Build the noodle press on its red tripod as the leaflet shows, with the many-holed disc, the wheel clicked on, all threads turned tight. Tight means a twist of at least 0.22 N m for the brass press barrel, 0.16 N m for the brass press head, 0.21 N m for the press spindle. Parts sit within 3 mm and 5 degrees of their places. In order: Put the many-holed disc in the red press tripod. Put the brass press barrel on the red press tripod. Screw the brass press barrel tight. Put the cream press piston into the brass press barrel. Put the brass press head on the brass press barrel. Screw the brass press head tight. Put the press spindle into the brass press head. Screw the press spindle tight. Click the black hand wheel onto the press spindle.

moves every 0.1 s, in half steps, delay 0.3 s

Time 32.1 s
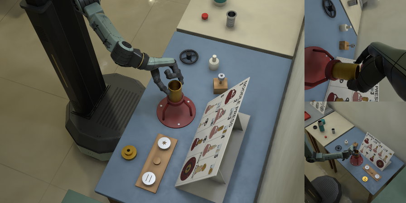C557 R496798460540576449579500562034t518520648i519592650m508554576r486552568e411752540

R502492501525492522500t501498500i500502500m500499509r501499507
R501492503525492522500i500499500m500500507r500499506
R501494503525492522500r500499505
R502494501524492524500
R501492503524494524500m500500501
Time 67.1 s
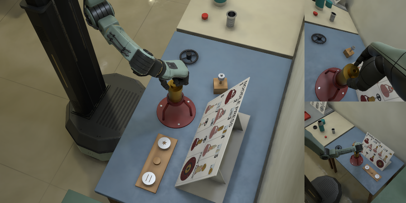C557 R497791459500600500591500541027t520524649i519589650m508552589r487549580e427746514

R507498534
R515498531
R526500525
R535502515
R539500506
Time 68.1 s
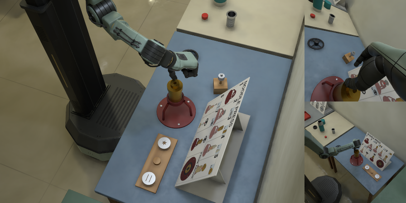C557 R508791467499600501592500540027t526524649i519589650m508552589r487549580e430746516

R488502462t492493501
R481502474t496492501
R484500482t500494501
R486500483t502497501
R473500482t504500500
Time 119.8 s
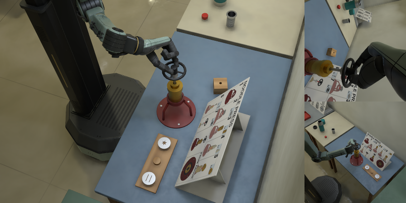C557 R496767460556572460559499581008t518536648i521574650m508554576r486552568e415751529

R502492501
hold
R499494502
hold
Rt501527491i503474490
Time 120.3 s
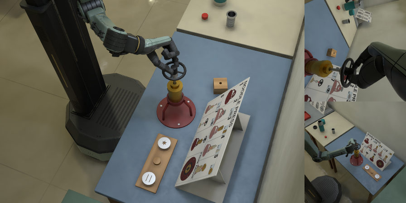C557 R497766460555573461559499581009t521536648i523573650m508554576r486552568e416751528

R499498502t500509497i501491497
R499502502t499500500i500501500
Rt500499500
Ri500501500
Rt500500499
R499498502t500498500i500502500
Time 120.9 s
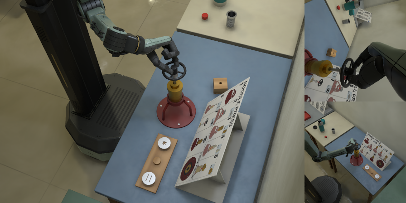C557 R497766460556573460559499581012t521533649i523575650m508554576r486552568e416751529

R490474509499500497500t499494500i498508500m500499504r500498503
R478448515498500495500t499491500i497511499m500500507r500497507
R468436523491500490500t499490500i497512500m500500507r500497508
R464434528487500481500t499491500i498511500m500500507r500499507
R464440528484500478500t500492500i500509500m500499506r500500505
R467450525484500478500t500495500i500506500m500499505r500500503
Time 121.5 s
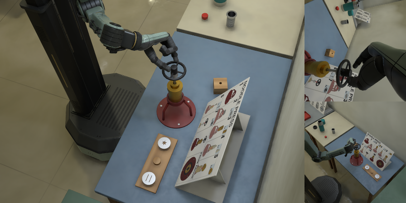C557 R493758462558570459559499581024t520526648i521584650m508554581r486549573e414751531

R473462521487500481500
R480470515489500486500
R489484506494500493500r500500501
R497496501499500497500
hold
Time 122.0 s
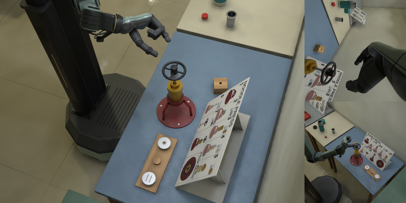C557 R485743469569552450559499581038t519517648i520595650m508553589r486549579e409752543

hold
hold
hold
hold
hold
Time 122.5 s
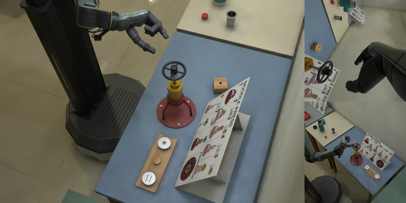C557 R484741469570550449559499581039t520516648i520596650m508553589r486549580e409752543

hold
hold
hold
hold
hold
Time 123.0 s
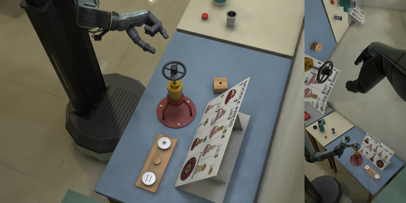C557 R484741469570550449559499581039t520516648i520596650m508553589r486549580e409752543

done
